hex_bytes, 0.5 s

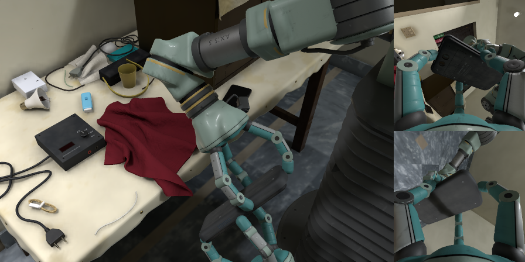R 106 495 387, 61 59 -53, 24 -77 -59, 88, tips 0 -57 146, 42 21 146, -46 24 147. L 62 558 357, -59 -61 53, 24 -76 -60, 87, tips 0 52 146, 45 -25 147, -43 -25 146. Camera 1431, 0 70 72, 100 -1 0

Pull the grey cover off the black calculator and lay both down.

7FD7FB7C48387C280B7D77F37FA80C80C7F480C8008008008008008008008008008038007BD7E77CB82C7CD8438277CD
